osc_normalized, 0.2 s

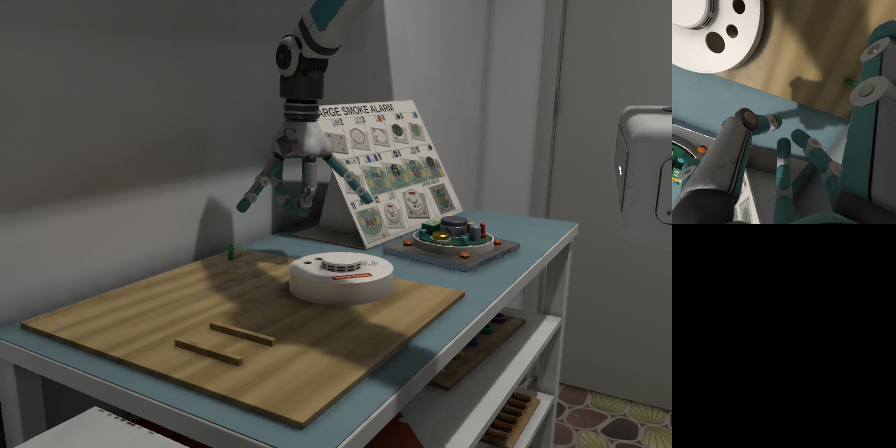R 656 -298 102, 3 0 -100, 73 -68 2, 19, tips 0 -18 146, 113 -37 129, 10 14 147, -10 14 146, -113 -36 129. Base. Camera 187 655 326, 38 -90 -23, -92 -39 0

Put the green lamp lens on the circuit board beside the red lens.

[0.252, 0.155, -0.011, -0.015, 0.002, 0.070, 0.75, 0.000, 0.000, 0.000, 0.000, 0.000, 0.000, 0.000, 0.000, 0.000, 0.000, 0.000, 0.000, 0.000, 0.000, 0.000, 0.000, 0.000, 0.000]
